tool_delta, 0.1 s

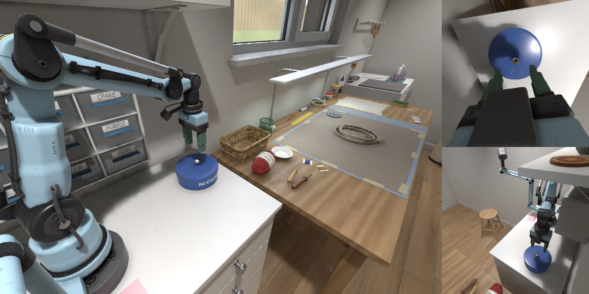R -90 344 570, 0 100 0, 73 0 -69, 59. Camera 489, 0 53 85, 100 0 0

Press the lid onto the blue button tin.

R500500482499501500521
